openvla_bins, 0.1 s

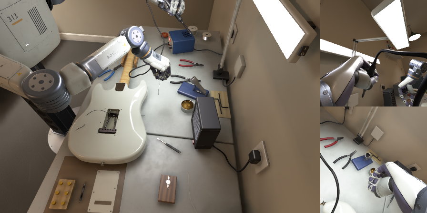R 1 -133 805, 0 61 79, 100 4 -3, 8, tips 15 33 124, 24 57 126, 6 57 125, -10 42 56, -22 42 51. L 56 -439 843, -3 92 -40, -43 35 84, 0, tips 16 -41 122, 21 -48 124, 7 -45 123, -13 -57 120, -28 -47 108. Base. Camera 716, 0 -61 -79

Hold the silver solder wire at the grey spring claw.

116 132 123 134 124 120 0 128 128 128 128 128 128 128 128 128 128 128 128 128 128 128 128 128 128 128 128 128 0 128 128 128 128 128 128 128 128 128 128 128 128 128 128 128 128 128 128
